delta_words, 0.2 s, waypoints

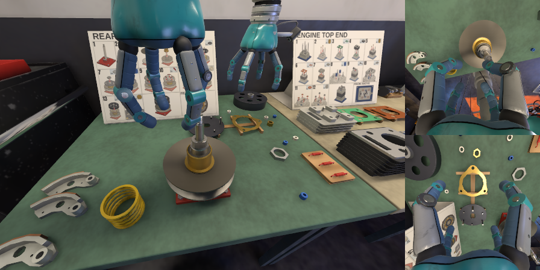R 138 116 399, 0 100 0, -59 0 -81, 118, tips 0 -66 123, 65 0 123, 0 65 123, -65 0 123. L -39 88 166, 0 100 -1, 79 0 62, 52, tips 0 32 124, 33 0 123, 0 -33 123, -32 0 123. Base. Head -9 38. Camera 270, 0 62 79, 100 0 0

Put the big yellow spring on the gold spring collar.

R right 0 close 1t500500500i500500500m500500500r500500500 L left 37 down 29 near 21 ccw 1 close 1t500499500i500500500m500499500r500500500 B500500500
